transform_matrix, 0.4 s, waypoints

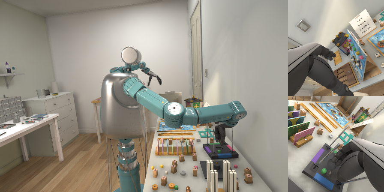R 469 -445 87, -9 0 -100, 23 97 -2, 22, tips 15 28 124, 21 65 125, 4 66 125. L 360 400 333, 0 0 -100, -99 17 0, 96, tips 15 12 123, 21 -106 124, 4 -106 125. Base. Camera -67 -1191 507, 19 97 -17, 98 -21 -8
right matrix: -0.968 0.235 -0.090 0.469 0.235 0.972 0.002 -0.445 0.088 -0.019 -0.996 0.087; gripper: 0.022; thumb: 0.015 0.028 0.124; index: 0.021 0.065 0.125; middle: 0.004 0.066 0.125
left matrix: -0.170 -0.985 -0.001 0.360 -0.985 0.170 -0.001 0.400 0.001 0.001 -1.000 0.333; gripper: 0.096; thumb: 0.015 0.012 0.123; index: 0.021 -0.106 0.124; middle: 0.004 -0.106 0.125
base: 0.000 0.000 0.000

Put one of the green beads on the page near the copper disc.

right matrix: -0.968 0.234 -0.090 0.464 0.235 0.972 0.002 -0.445 0.088 -0.019 -0.996 0.039; gripper: 0.023; index: 0.021 0.066 0.125
left matrix: -0.170 -0.985 -0.001 0.360 -0.985 0.170 -0.001 0.400 0.001 0.001 -1.000 0.334
